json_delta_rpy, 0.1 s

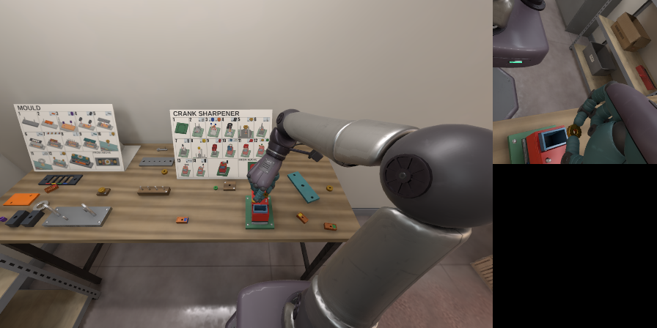R 362 97 935, 0 0 -100, -75 66 0, 6, tips 17 32 106, 18 61 108, 7 44 64, -10 43 57, -22 42 52. Base. Head 0 45. Camera 23 154 1417, 71 0 -71, 0 -100 0

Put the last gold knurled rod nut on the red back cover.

{"arm": {"position": {"x": 4.9, "y": -2.7, "z": -6.7}, "rotation": {"roll": 0.0, "pitch": 0.0, "yaw": 3.6}, "grip": 0.00}}
